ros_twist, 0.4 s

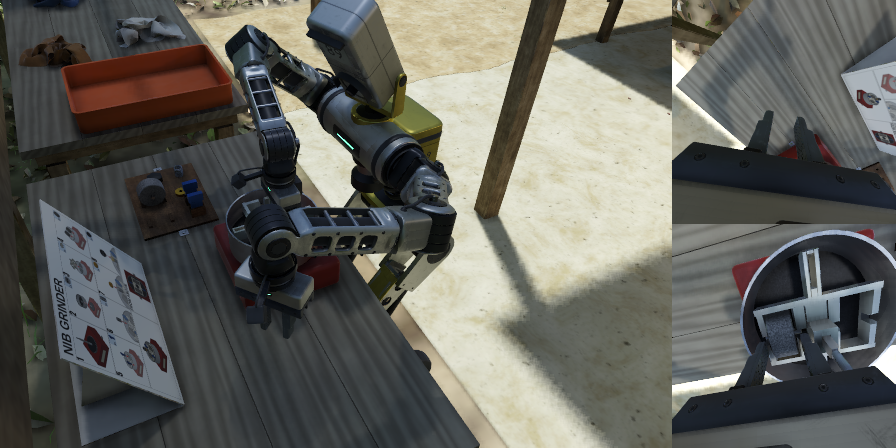R 338 100 186, 0 0 -100, -7 -100 0, 46. L 500 410 281, 0 0 -100, 58 -82 0, 30. Base. Camera 709 898 990, -40 -62 -68, -86 52 3

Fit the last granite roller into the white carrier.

right_twist: {linear: {x: 0.005, y: -0.009, z: 0.164}, angular: {x: 0.00, y: 0.00, z: 0.00}}
right_gripper: {position: 0.046}
left_twist: {linear: {x: 0.000, y: 0.000, z: 0.000}, angular: {x: 0.00, y: 0.00, z: 0.00}}
left_gripper: {position: 0.030}
cmd_vel: {linear: {x: 0.000, y: 0.000}, angular: {z: 0.000}}
